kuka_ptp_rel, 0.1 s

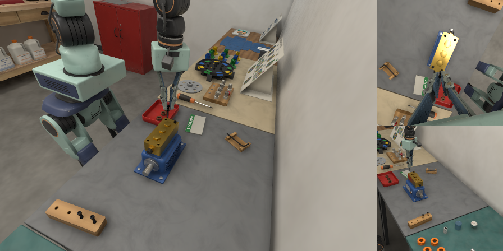R joints 27 15 21 116 -7 50 -129, 433 -59 205, 0 0 -100, -80 -60 0, 8. Torso joints 388. Base. Camera 651 -516 541, -22 73 -64, 92 37 10

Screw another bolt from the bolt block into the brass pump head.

PTP_REL {A1 0.02, A2 0.24, A3 -0.10, A4 0.28, A5 -0.13, A6 -0.49, A7 0.00}
GRIP(5.9)
